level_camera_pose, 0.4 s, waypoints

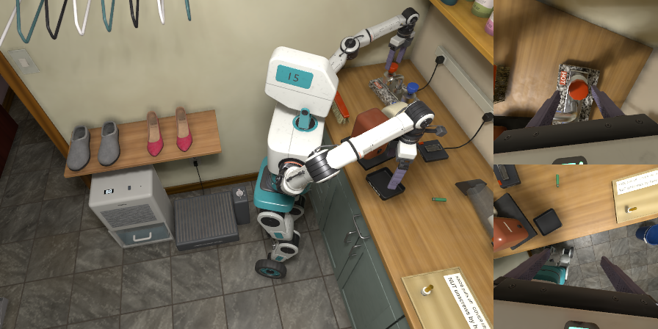R 448 963 683, 0 100 0, -23 0 -97, 128. L 705 1141 1478, 0 100 0, 79 0 61, 78. Base. Camera 1310, -4 80 60, 100 5 0
R612741421500600500477500403128 L676785620500600500579500561078 B500500500

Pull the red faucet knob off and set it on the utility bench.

L678791621500600500581500558078
